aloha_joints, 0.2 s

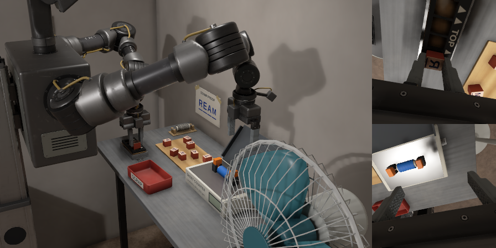R joints 120 31 -121 97 -72 23 153, 551 -271 244, 0 0 -100, 0 -100 0, 110. L joints 94 29 -115 131 -70 -13 101, 378 204 61, 0 0 -100, 100 4 0, 29. Torso joints 737. Camera -129 -1255 816, 41 82 -40, 90 -44 0
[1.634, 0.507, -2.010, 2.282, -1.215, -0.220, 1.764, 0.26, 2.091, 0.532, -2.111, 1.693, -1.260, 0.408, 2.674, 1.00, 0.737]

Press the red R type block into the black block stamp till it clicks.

[1.615, 0.507, -2.016, 2.269, -1.210, -0.238, 1.751, 0.00, 2.090, 0.532, -2.111, 1.693, -1.260, 0.408, 2.674, 1.00, 0.737]
